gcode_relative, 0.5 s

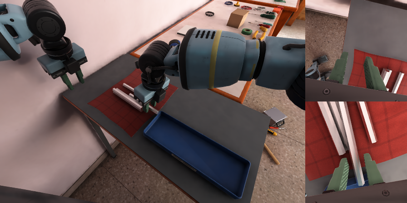R 528 68 33, 6 10 -99, 81 -59 -1, 30. L 533 326 110, 6 12 -99, 87 -50 -1, 31. Base. Head 8 50. Camera 212 11 441, 64 9 -77, 14 -99 0

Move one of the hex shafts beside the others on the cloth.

T1 G91 G1 X-0.1 Y0.0 Z-0.3 A-0.1 B0.1 C-0.1 S6.8
